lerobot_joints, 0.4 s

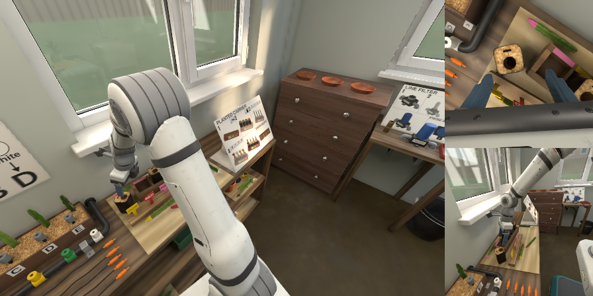R joints -10 26 108 18 33 -53, 597 135 157, 20 21 -96, 75 -66 2, 78. Torso joints 408. Camera -7 100 730, 63 -45 -64, -59 -81 0
{"j1.pos": -10.3, "j2.pos": 25.8, "j3.pos": 108.4, "j4.pos": 17.9, "j5.pos": 33.1, "j6.pos": -52.6, "grip.pos": 71, "t1.pos": 407.8}

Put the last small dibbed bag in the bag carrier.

{"j1.pos": -12.1, "j2.pos": 29.2, "j3.pos": 107.7, "j4.pos": 20.5, "j5.pos": 32.6, "j6.pos": -59.1, "grip.pos": 71, "t1.pos": 407.8}
